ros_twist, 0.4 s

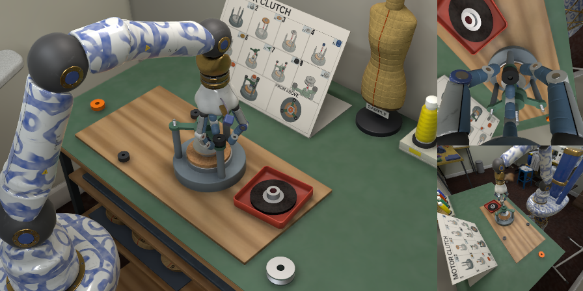R 490 -79 958, 0 0 -100, -52 85 0, 37, tips 0 -27 146, 23 13 146, -23 13 147. Base. Camera -227 -881 1872, 50 56 -66, 71 -70 -5

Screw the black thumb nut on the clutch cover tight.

twist: {linear: {x: 0.001, y: 0.000, z: 0.002}, angular: {x: 0.00, y: 0.00, z: 1.32}}
gripper: {position: 0.024}
thumb: {thumb_x: 0.000, thumb_y: 0.017, thumb_z: 0.000}
index: {index_x: -0.013, index_y: -0.007, index_z: 0.000}
middle: {middle_x: 0.013, middle_y: -0.009, middle_z: 0.000}
cmd_vel: {linear: {x: 0.000, y: 0.000}, angular: {z: 0.000}}
